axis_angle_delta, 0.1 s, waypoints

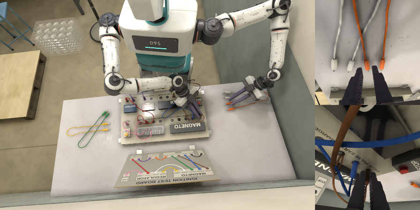R 338 250 56, 39 57 -72, -82 57 0, 10. L 221 434 33, 28 -54 -79, 89 46 0, 21. Base. Camera 666 150 1017, -34 -14 -93, -16 98 -9

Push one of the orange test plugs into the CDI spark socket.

right position: 0.0 0.0 -0.6; rotation: -0.71 0.70 0.00 1.0; gripper: 0.0
left position: 0.0 0.1 -1.5; rotation: -0.22 -0.97 0.13 0.4
base: 0.0 0.0 0.0
